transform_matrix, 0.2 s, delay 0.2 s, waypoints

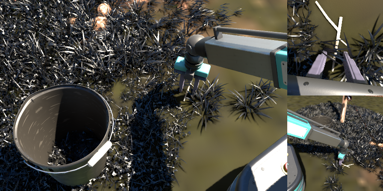R 686 -39 13, 0 0 -100, -83 -56 0, 42. Camera 182 540 1036, 47 -33 -82, -57 -82 0
matrix: 0.556 -0.831 0.001 0.686 -0.831 -0.556 -0.003 -0.039 0.003 0.001 -1.000 0.013; gripper: 0.042

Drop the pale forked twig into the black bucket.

matrix: 0.556 -0.831 0.002 0.686 -0.831 -0.556 -0.003 -0.039 0.004 0.000 -1.000 0.012; gripper: 0.002
